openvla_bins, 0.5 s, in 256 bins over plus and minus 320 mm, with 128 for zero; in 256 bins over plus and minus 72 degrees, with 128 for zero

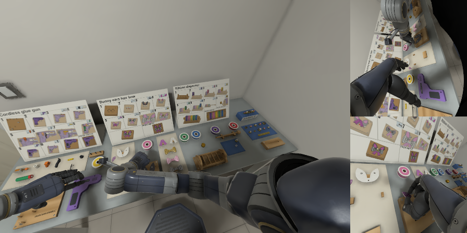R -192 253 624, -15 61 78, 42 -68 61, 4, tips 18 33 106, 18 60 108, 7 44 67, -10 42 60, -22 41 54. L -414 281 434, -24 50 83, -75 45 -48, 96, tips 15 12 123, 21 -106 124, 4 -106 125, -13 -107 122, -28 -104 102. Base. Camera 687, 0 -69 -73

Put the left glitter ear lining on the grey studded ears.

134 133 126 121 152 146 4 128 128 128 128 128 128 128 128 128 128 128 128 128 128 128 128 128 128 128 128 128 255 128 128 128 128 128 128 128 128 128 128 128 128 128 128 128 128 128 128
